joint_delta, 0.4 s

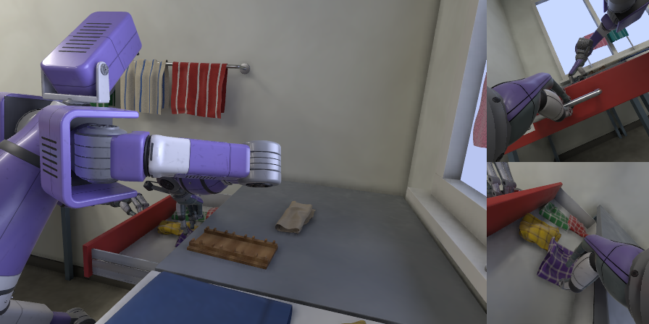R joints 125 42 -112 138 33 -74 84, 423 -66 734, 2 -9 -100, 92 39 -2, 17, tips 15 25 124, 15 69 125, 7 44 74, -10 40 66. L joints 32 50 -14 93 141 -68 -94, 404 178 697, 5 -79 -62, -26 58 -77, 0, tips 14 -46 122, 21 -55 125, 4 -51 123, -12 -48 120. Torso joints 262. Base. Camera -189 -773 1157, 76 62 -21, 64 -76 6

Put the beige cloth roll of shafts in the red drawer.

R552480553505616472512500t499500500i500501500m500500499r500500500 L499502501503501501501500t501484493i499508497m501502500r500500500 B500500500
